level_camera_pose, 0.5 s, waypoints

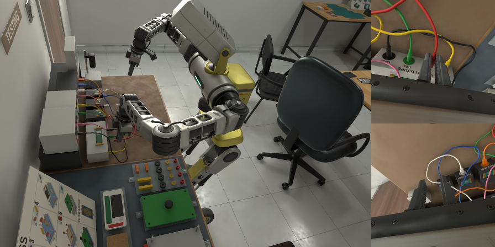R -173 722 1097, -25 97 -1, 4 0 -100, 27. L -167 844 743, -20 98 -8, 36 -1 -93, 9. Base. Camera 902, 11 69 72, 99 -15 0
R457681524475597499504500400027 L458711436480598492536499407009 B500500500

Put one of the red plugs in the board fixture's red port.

L456718435479598493529499404000
